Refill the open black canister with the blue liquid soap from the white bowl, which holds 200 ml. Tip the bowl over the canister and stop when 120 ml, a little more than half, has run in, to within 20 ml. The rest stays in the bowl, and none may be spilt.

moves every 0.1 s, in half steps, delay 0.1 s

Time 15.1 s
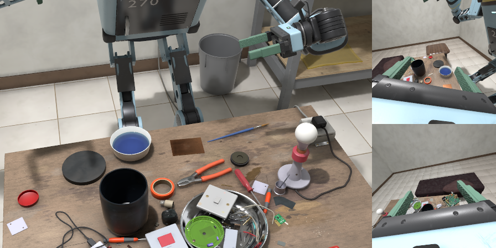C542 R414615461539527412408502460110e347657534 L542658493405525483492533594110e601689564

hold
L494506500
L484514502502498499500
L467528503506496498500
L452540504507492497500
L437554504511490496500
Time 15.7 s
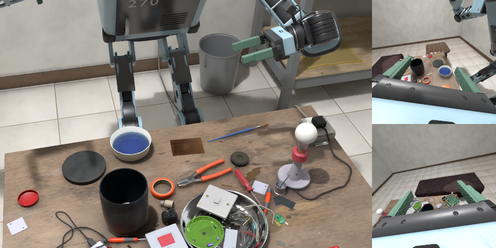C542 R414615461539527412408502460110e346657534 L537662493405526482490531595110e600691565

L427564506513486495500
L422570505517482493500
L423574503520480492491
L425572502522478491500
L430570502523476488479
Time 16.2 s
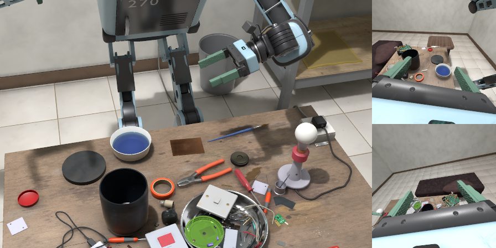C542 R414615461539527412408502460110e346657534 L517681494411536472477517596102e595698570

L436568502525476488500e464526497
L442566502526476490483
L446562500524476490500
L451560500524476490482
L452558500523476488500
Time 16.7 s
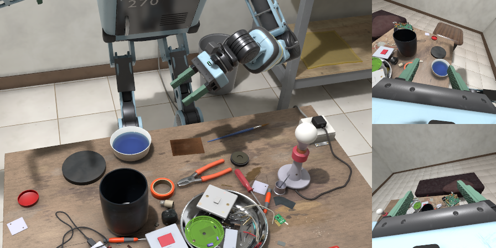C542 R414615461539527412408502460110e347657534 L500699495423552463457499590064e586705569

L456558498525476488489
L459560499526476490500
L461560499524476490500
L464560497523476488500
L468556496522478489500
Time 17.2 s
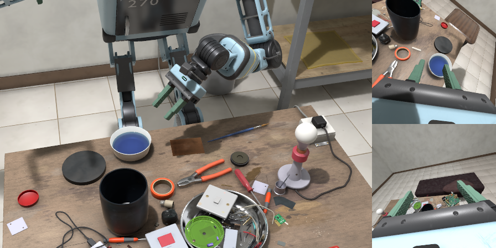C542 R414615461539527412408502460110e347657534 L490714495436566461438486578046e571711567

L473554496519482493500
L477550496513488495497
L483540496507494497497
L490526496
L495516498
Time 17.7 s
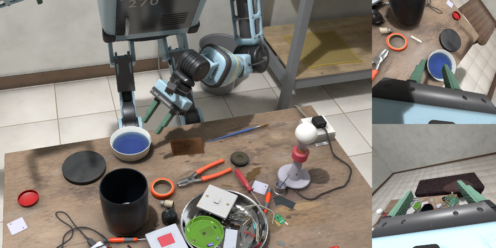C542 R414615461539527412408502460110e347657534 L483727494446576463427480565043e561714566

hold
hold
L499500498
L499508496
L497518493
L492536490
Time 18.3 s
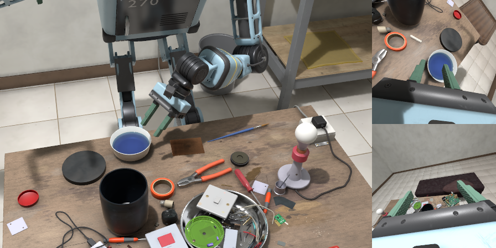C542 R414615461539527412408502460110e347657534 L482730493446576463427480565043e560714567

L488548486
L488552486
L487550488500498500488
L487542490
L488532492500500500481
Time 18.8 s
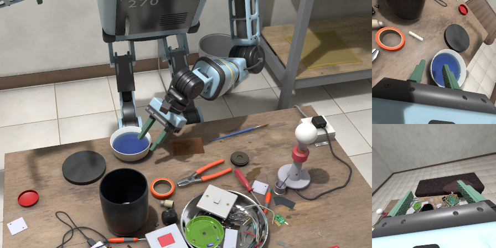C542 R414615461539527412408502460110e347657534 L479742489446576463427480565041e557715567

L493522494
L496514495
hold
hold
L500498500500500500478
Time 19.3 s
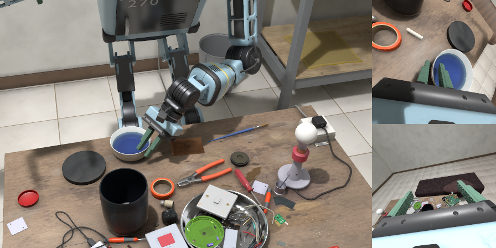C542 R414615461539527412408502460110e347657534 L477748488446576463427480565022e555715567

hold
hold
hold
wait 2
L499492498
L499482498
